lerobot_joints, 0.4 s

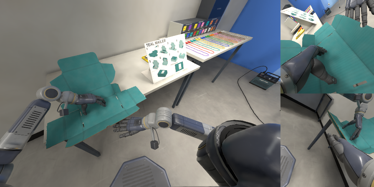R joints 71 45 -111 128 50 -58 -9, 300 -25 747, 5 14 -99, 36 92 15, 30, tips 55 104 74, 27 144 97, 5 153 102, -18 145 98, -40 122 86. L joints 55 63 -74 90 88 -76 -44, 487 171 795, 2 -3 -100, -31 95 -3, 96, tips 15 12 122, 21 -105 124, 3 -107 125, -13 -107 121, -28 -103 103. Torso joints 435. Base. Camera 105 -21 1295, 65 -17 -74, -25 -97 0
{"right_j1.pos": 70.7, "right_j2.pos": 45.0, "right_j3.pos": -111.5, "right_j4.pos": 128.4, "right_j5.pos": 49.6, "right_j6.pos": -58.5, "right_j7.pos": -8.9, "right_grip.pos": 31, "right_thumb_x.pos": 55.2, "right_thumb_y.pos": 103.8, "right_thumb_z.pos": 74.2, "right_index_x.pos": 26.7, "right_index_y.pos": 143.6, "right_index_z.pos": 96.7, "right_middle_x.pos": 4.7, "right_middle_y.pos": 153.4, "right_middle_z.pos": 101.7, "right_ring_x.pos": -18.0, "right_ring_y.pos": 144.6, "right_ring_z.pos": 97.8, "right_little_x.pos": -39.9, "right_little_y.pos": 121.9, "right_little_z.pos": 86.2, "left_j1.pos": 55.2, "left_j2.pos": 62.6, "left_j3.pos": -73.6, "left_j4.pos": 90.2, "left_j5.pos": 88.3, "left_j6.pos": -76.0, "left_j7.pos": -44.3, "left_grip.pos": 100, "left_thumb_x.pos": 14.7, "left_thumb_y.pos": 12.1, "left_thumb_z.pos": 122.0, "left_index_x.pos": 21.1, "left_index_y.pos": -105.4, "left_index_z.pos": 124.3, "left_middle_x.pos": 3.4, "left_middle_y.pos": -106.9, "left_middle_z.pos": 125.4, "left_ring_x.pos": -12.7, "left_ring_y.pos": -106.7, "left_ring_z.pos": 121.3, "left_little_x.pos": -28.0, "left_little_y.pos": -103.4, "left_little_z.pos": 102.8, "t1.pos": 435.4, "forward.pos": 0.0, "left.pos": 0.0, "turn_left.pos": 0.0}

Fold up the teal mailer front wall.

{"right_j1.pos": 45.8, "right_j2.pos": 51.9, "right_j3.pos": -83.4, "right_j4.pos": 125.6, "right_j5.pos": 58.7, "right_j6.pos": -76.6, "right_j7.pos": 2.0, "right_grip.pos": 31, "right_thumb_x.pos": 55.8, "right_thumb_y.pos": 103.7, "right_thumb_z.pos": 73.7, "right_index_x.pos": 26.7, "right_index_y.pos": 143.7, "right_index_z.pos": 96.5, "right_middle_x.pos": 5.2, "right_middle_y.pos": 152.7, "right_middle_z.pos": 102.4, "right_ring_x.pos": -18.1, "right_ring_y.pos": 144.6, "right_ring_z.pos": 97.9, "right_little_x.pos": -39.8, "right_little_y.pos": 123.7, "right_little_z.pos": 84.5, "left_j1.pos": 54.8, "left_j2.pos": 62.3, "left_j3.pos": -74.7, "left_j4.pos": 89.2, "left_j5.pos": 87.1, "left_j6.pos": -75.9, "left_j7.pos": -44.1, "left_grip.pos": 92, "left_thumb_x.pos": 15.7, "left_thumb_y.pos": 7.8, "left_thumb_z.pos": 123.0, "left_index_x.pos": 21.1, "left_index_y.pos": -105.4, "left_index_z.pos": 124.3, "left_middle_x.pos": 1.4, "left_middle_y.pos": -98.9, "left_middle_z.pos": 127.4, "left_ring_x.pos": -12.9, "left_ring_y.pos": -106.5, "left_ring_z.pos": 121.2, "left_little_x.pos": -28.2, "left_little_y.pos": -105.0, "left_little_z.pos": 102.4, "t1.pos": 434.8, "forward.pos": -0.1, "left.pos": 0.0, "turn_left.pos": 0.0}
